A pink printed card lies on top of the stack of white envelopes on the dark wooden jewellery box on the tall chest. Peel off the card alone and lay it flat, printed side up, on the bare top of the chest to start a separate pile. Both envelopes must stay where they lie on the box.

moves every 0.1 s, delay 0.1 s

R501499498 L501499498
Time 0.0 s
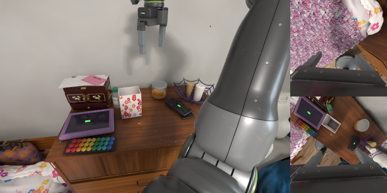C535 R506532374500600500560500580110e560487324 L349642269500600500560500580110e399610220

R501497498 L501497498
R501490497e495489500 L500491499e499489502
R500482497e495481500 L500482499e499480502
R500476497e494476500 L501475498e498476502
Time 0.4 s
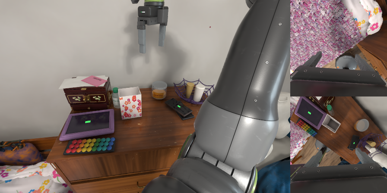C535 R507532374500600500560500580110e560488324 L349641269500600500560500580110e399611220

R501474497e493476499 L501474497e498476502
R501475498e494477500 L500476498e498476502
R501479498e495478501 L500479499e499477502
R500481498e496479501 L500481499e499478502
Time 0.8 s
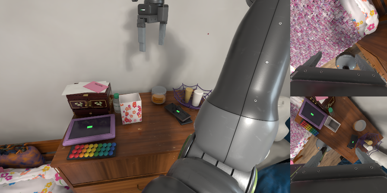C535 R506530374500600500560500580110e559488324 L349640269500600500560500580110e399610221

R500481498e496479501 L501481499e500479502
R501485498e497480502 L501485499e501480501
R501492497e498488503 L501492498e501487501
hold
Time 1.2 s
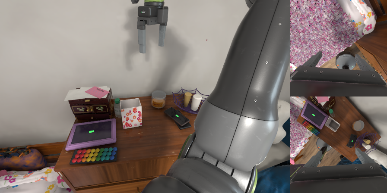C535 R506532374500600500560500580110e560488324 L349642269500600500560500580110e399610221

hold
hold
hold
R501500499502499501500 L500499498
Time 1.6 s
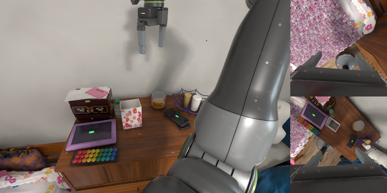C535 R506532374500600500560500580110e560487324 L349642269500600499560500580110e399610220

R501501500504498502500
R502503502506497503500
R501504504508496504500
R499506506510494505500
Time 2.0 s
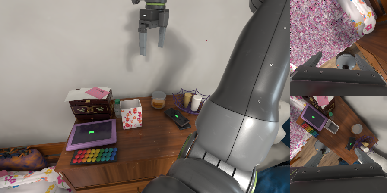C535 R507534376496600506557497582110e564489325 L349642269500600500560500580110e399610220

R496507508512492506500
R493508510514491507500
R490508511514491507500
R486507511514491507500
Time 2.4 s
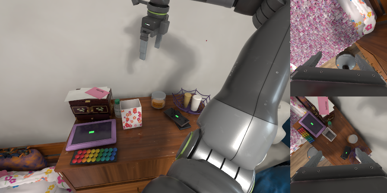C535 R504537381485596524547486587110e573497328 L349642269500600500560500580110e399610220

R483507512514491507500
R479508512514491508500
R477510513514491508500
R476514515514491508500
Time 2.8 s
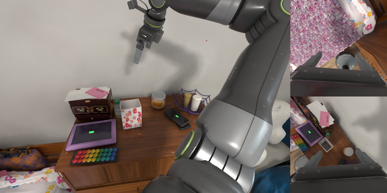C535 R495541387470587540538472588110e577507334 L348642269500600500560500580110e399610220

R475518516513491509500
R474525517512490509500
R475532517512491508500
R479538515511492508500e499538519
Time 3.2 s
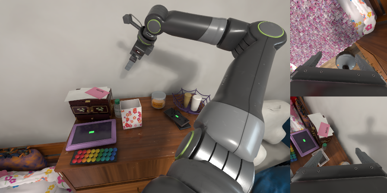C535 R482551395453573550530460587110e578520343 L348642269500600499560500580110e399610220

R484542512509493508500
R488545511508494508500
R490545508509495508500
R488537505510496509500
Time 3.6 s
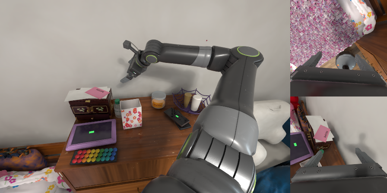C535 R475567401441561553526453584110e578536350 L349642269500600499560500580110e399610220

R485526502511497511500
R477507497512499512500
R470490494513502512500
R463482491512505508500
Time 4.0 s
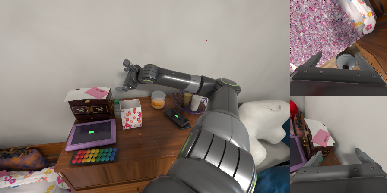C535 R466579403430542558531444577110e575566353 L348642268500600499560500580110e399610220

R460482490509508503500
R459487488505510498500
R461493485502510494500
R463497482499511490500
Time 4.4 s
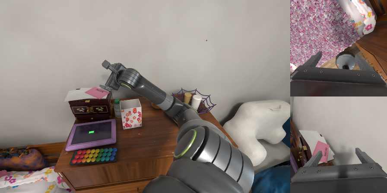C535 R448572398437530571542436564110e545598354 L348642268500600499560500580110e399610220

R466499480498512487500
R471500479496511486500
R476502479496510485500
R481505481496510485500
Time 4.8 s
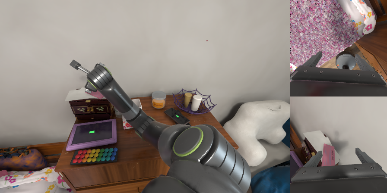C535 R434571391456543579539430560110e504608344 L349642269500600499560500580110e400610220

R484509482496510485500
R488512484496510485500
R492514485497509484500
R495518488498509484500
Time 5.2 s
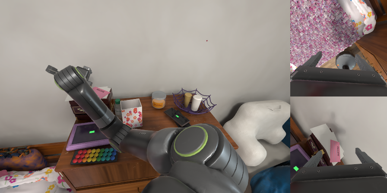C535 R427576383479555581531426559110e480607330 L349642269500600500560500580110e400610220

R498522491499509484500
R502526495501509484500
R504527498502508485500
R505526500502506488500
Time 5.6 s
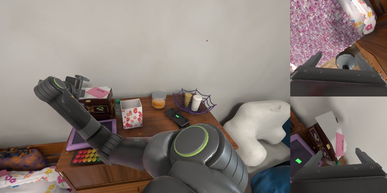C535 R426585380501558582521420557110e471608319 L349642269500600500560500580110e400610221

R506523501501505490500
R505517502501503493500
R504510502501502496500
R503504500
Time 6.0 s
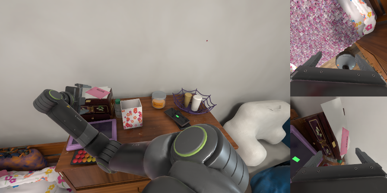C535 R427596381517554582512416553110e471611314 L349642269500600500560500580110e400610220

hold
hold
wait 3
R503498499
hold
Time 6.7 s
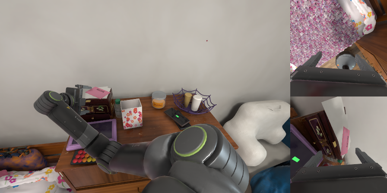C535 R428596381517554582511416553110e472612313 L349642269500600500560500580110e400610220

hold
hold
R504503502
R506507504
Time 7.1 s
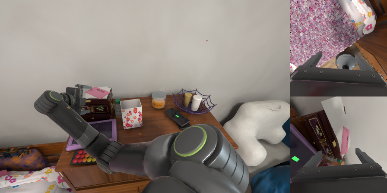C535 R428596381517554582511416553110e472612313 L349642269500600500560500580110e400610220

R510513508
R513518511
R514521513
R514521513
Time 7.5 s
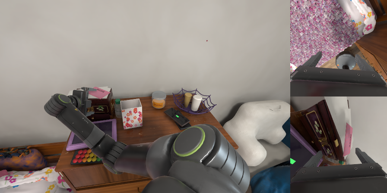C535 R432603385518554582511416553110e476615315 L349642269500600500560500580110e400610220

R511518510
R508514507500499500500
R505510503
R502506501
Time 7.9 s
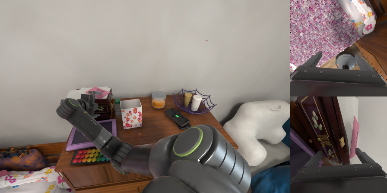C535 R436611390517554582511416553110e482619316 L349642269500600500560500580110e400610220

R501503497
R502501493
R502500491
R502500491
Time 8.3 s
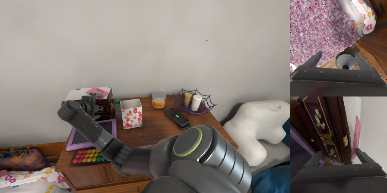C535 R436612388517554582511416553110e483620315 L349642269500600500560500580110e400610220

R501500492
R501499492
R502499492
R502500492
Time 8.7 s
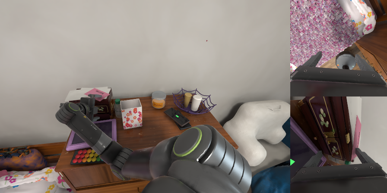C535 R436612385517554582511416553110e483622312 L349642269500600500560500580110e400610220

R501500492
R502499492500500500497
R502495496503500499500
R501491500506500498479
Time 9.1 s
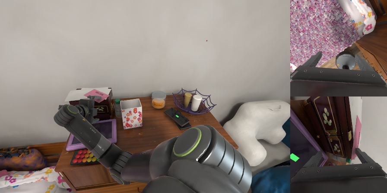C535 R437612382517553583511415552110e483623310 L349642269500600500560500580110e400610221

R502488502511500498500
R503487502515500497473
R503488501516500497500
R503489501515500497475
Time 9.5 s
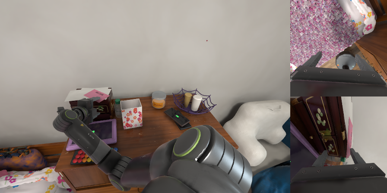C535 R437607383519537591507407537069e483625305 L349642269500600500560500580110e400610220

R503489501515500497500
R503490501515500496475
R503490501515500497500
R503491501514500497486
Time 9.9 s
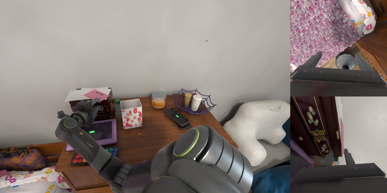C535 R438603384520518596503402517036e484627300 L349642269500600500560500580110e400610221

R503492500511500498500
R503495500507500498500
R502497499503500499500
hold
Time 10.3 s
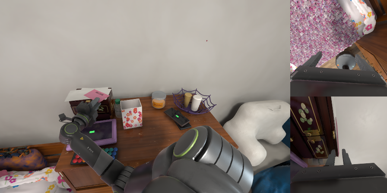C535 R438600384521500598499400501022e487629298 L349642269500600500560500580110e400610221

hold
R501499500500500500478
hold
hold
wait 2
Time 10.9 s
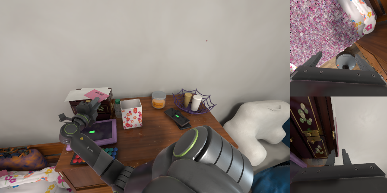C535 R438600384520500598500400500017e487629298 L349642269500600500560500580110e400610221

hold
hold
R501495498
R501490496
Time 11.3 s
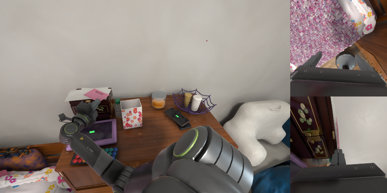C535 R438600384521500598499400500002e487629298 L349642269500600500560500580110e400610221

R501483494
R500478493
R500481494
R500487496
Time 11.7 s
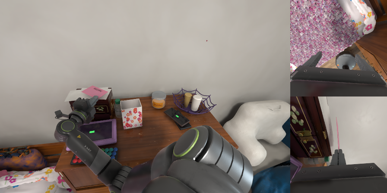C535 R438593382520500598500400500002e484628298 L349642269500600500560500580110e400610221

R501493498
hold
hold
R506497497501501501500
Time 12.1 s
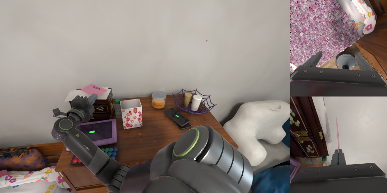C535 R438590381520500598500400500002e483627298 L349642269500600500560500580110e400610221

R513493494501502502500
R522488490500504503500
R531483487500506503500
R540480484500508504500
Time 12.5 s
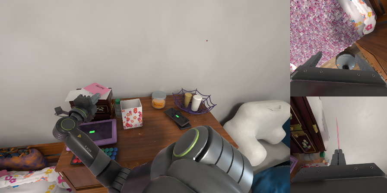C535 R444586378525501597503400500002e484628296 L349642269500600500560500580110e400610221

R547480483500510505500
R551482483500510505500
R553486484500510504500
R554493484499510504500
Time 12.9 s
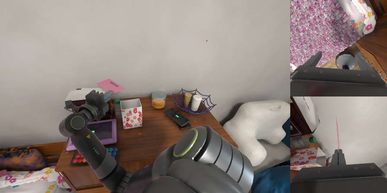C535 R465578371537503593510400500002e486630294 L349642269500600500560500580110e400610221

R554499485499510504500
R554507486498510504500
R553515487497510504500
R551522487497509503500
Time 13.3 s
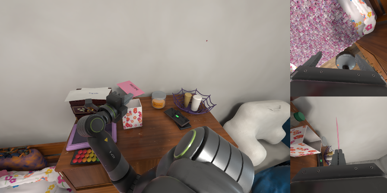C535 R488580366550508586516401501002e494634294 L349642269500600500560500580110e400610221

R548526487496508502500
R544531486494507502500
R541535486493507502500
R536540485492506502500
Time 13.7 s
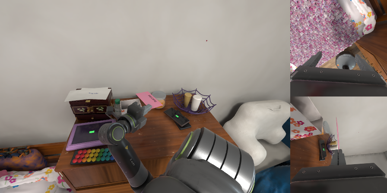C535 R507592360558517580519402506002e510640291 L349642269500600500560500580110e400610221

R531543485491504502500
R524546485489503502500
R518546486488502502500
R511541489491501502500
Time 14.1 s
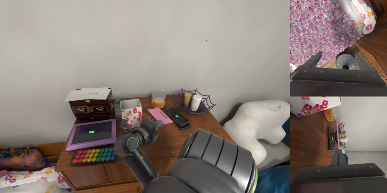C535 R519612354562529573522404519002e528644282 L349642269500600500560500580110e399610221

R505533493495501502500
R502525497497501501500
R501520499
R501515499
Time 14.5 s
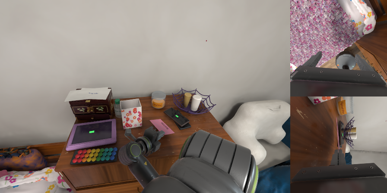C535 R521626352563535570524406526002e536643275 L349642269500600500560500580110e399610221

R501511499
R501506499
R501501499499499501517
R501499500
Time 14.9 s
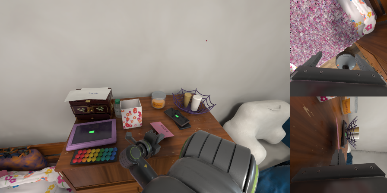C535 R522630352563536569524407526002e538643272 L349642269500600500560500580110e399610221

R502499500499500501536
R502499501499500501500
R502499501499500502529
R502500500498500502500
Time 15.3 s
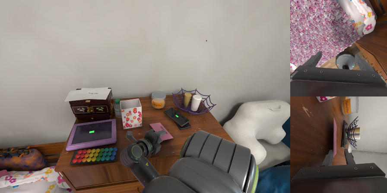C535 R522630353561538569525407528044e539643274 L349642269500600500560500580110e399610221

R501500499498500501504
R499499497498500502500
R495499493498500503500
R492500490497500503500
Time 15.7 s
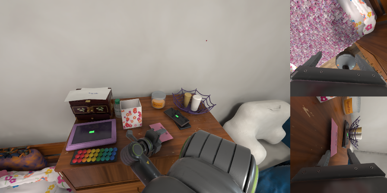C535 R521630352560542568528409531055e539643275 L349642269500600500560500580110e399610221

R491498489497500503500
R494489491498500502500
R499478496500500500504
R505468503504500497500
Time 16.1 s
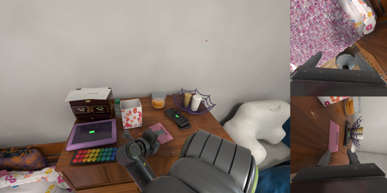C535 R518627348559546566531411534055e532643272 L349642269500600500560500580110e399610221

R509463508507501493509
R510463509509501491500
R509467509509500492500
R507476506507500494500
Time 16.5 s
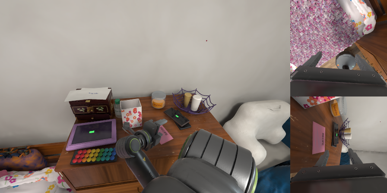C535 R521613351563535570524406526064e529644280 L349642269500600500560500580110e399610221

R505485503505500496500
R503493500
hold
R501500499
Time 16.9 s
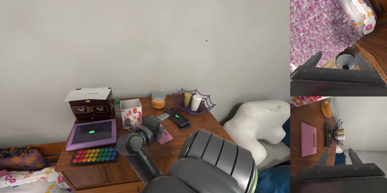C535 R523606353564526572518403519064e530643284 L349642269500600500560500580110e399610221

hold
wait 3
R500500499
hold
hold
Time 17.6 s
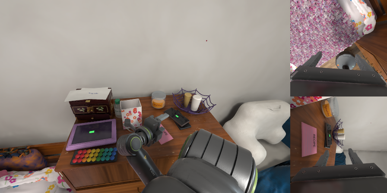C535 R523606353564526572518403519064e530643284 L349642269500600500560500580110e399610221

R501500499
hold
hold
hold
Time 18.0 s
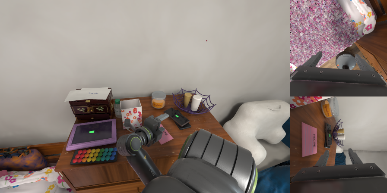C535 R523606353564526572518403519064e530643283 L349642269500600500560500580110e399610221

hold
hold
hold
hold
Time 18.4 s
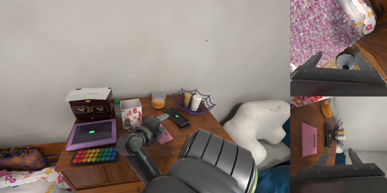C535 R523606353564526572518403519064e530643283 L349642269500600500560500580110e399610221

done
